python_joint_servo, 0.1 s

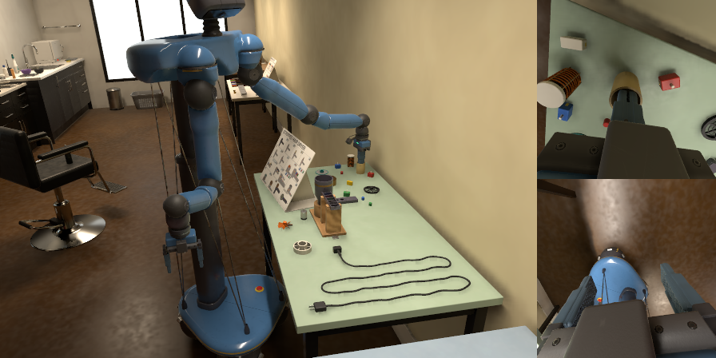R joints 80 -6 117 0 -111 -25, 135 -520 89, 0 0 -100, -82 -58 0, 94. L joints 43 46 37 0 -82 -4, 513 625 67, 0 1 -100, 64 -77 0, 2. Torso joints 732. Base. Camera 855 -1463 886, -36 84 -40, 93 37 -5
right.servo_j([1.392, -0.100, 2.040, -0.001, -1.942, -0.435])
right.gripper.move(0.094)
left.servo_j([0.756, 0.794, 0.645, -0.003, -1.434, -0.062])
left.gripper.move(0.002)
torso.move(0.732)
base.move(0.000, 0.000, 0.000)

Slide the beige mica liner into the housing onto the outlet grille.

left.servo_j([0.756, 0.795, 0.644, -0.003, -1.433, -0.062])
left.gripper.move(0.014)
